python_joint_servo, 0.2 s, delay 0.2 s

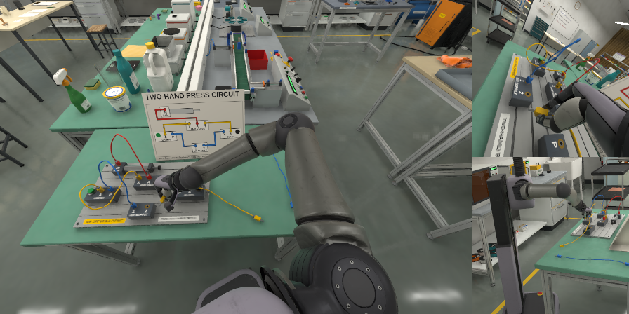R joints 96 30 58 108 32 26 -87, 480 77 93, -3 32 -95, 84 51 15, 6, tips 13 22 104, 14 43 105, 5 38 52, -9 36 47. Torso joints 822. Base. Camera 119 -35 668, 56 -27 -79, -44 -90 0
arm.servo_j([1.674, 0.531, 1.012, 1.883, 0.561, 0.449, -1.527])
arm.gripper.move(0.006)
arm.move_thumb(0.013, 0.022, 0.104)
arm.move_index(0.014, 0.043, 0.105)
arm.move_middle(0.005, 0.038, 0.052)
arm.move_ring(-0.009, 0.036, 0.047)
torso.move(0.822)
base.move(0.000, 0.000, 0.000)

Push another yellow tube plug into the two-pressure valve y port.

arm.servo_j([1.839, 0.378, 0.873, 1.812, 0.651, 0.419, -1.737])
arm.gripper.move(0.000)
arm.move_thumb(0.015, 0.035, 0.101)
arm.move_index(0.015, 0.035, 0.102)
arm.move_middle(0.005, 0.037, 0.053)
arm.move_ring(-0.008, 0.036, 0.047)
